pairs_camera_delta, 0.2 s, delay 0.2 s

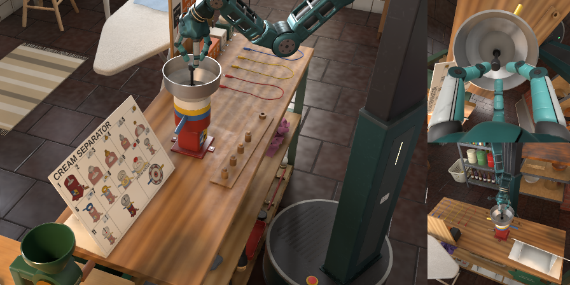R -62 -264 1735, -3 76 65, 93 25 -26, 33, tips 0 -25 152, 21 12 152, -21 12 152. Base. Camera 1290, 1 -76 -65

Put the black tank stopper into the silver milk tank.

position x=+75 y=-1 z=-39 rotation rx=-1.0 ry=-2.1 rz=+2.4 grip=+38 thumb thumb_x=+0 thumb_y=-19 thumb_z=+0 index index_x=+17 index_y=+9 index_z=+0 middle middle_x=-17 middle_y=+9 middle_z=+0 | base forward=+0 left=+0 turn_left=+0.0
